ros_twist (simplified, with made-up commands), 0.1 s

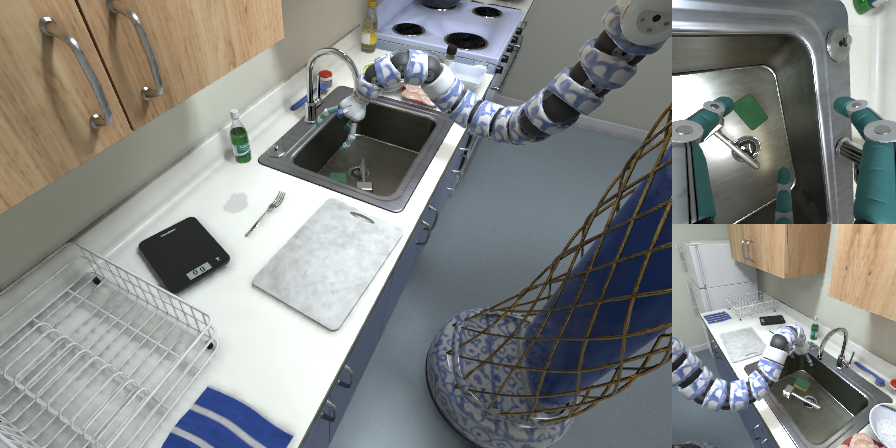R 775 -360 937, 48 4 -87, 51 -82 24, 123, tips 0 -69 147, 60 35 146, -60 35 147. Camera 578 745 1677, 12 -67 -73, -98 -19 2

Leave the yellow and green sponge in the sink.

finished: true
